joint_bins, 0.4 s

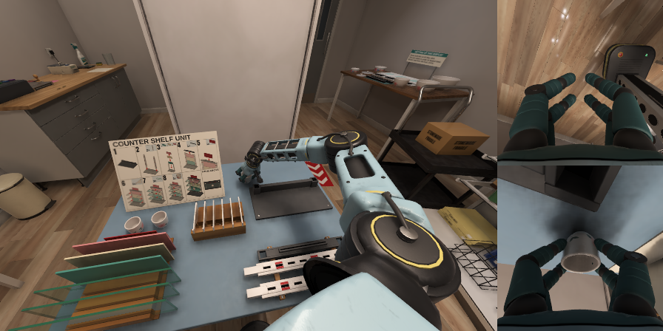R joints 85 62 -110 78 -103 44 125, 584 -434 778, 40 -7 -91, 18 98 0, 35, tips 19 -25 131, 19 26 131, -19 25 130, -19 -24 130. L joints 95 133 -84 130 -86 100 -93, 205 500 949, 0 0 -100, 0 -100 0, 12, tips 19 15 131, 19 -14 131, -19 -14 131, -19 14 131. Torso joints 640. Base. Head -40 40. Camera 117 -55 1350, 59 -49 -64, -64 -77 0

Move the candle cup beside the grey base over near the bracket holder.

131 131 129 132 128 132 128 48 128 128 128 128 128 128 128 128 128 128 128 128 128 128 128 128 128 128 128 29 128 128 128 128 128 128 128 128 128 128 128 128 128 128 128 128 128 128
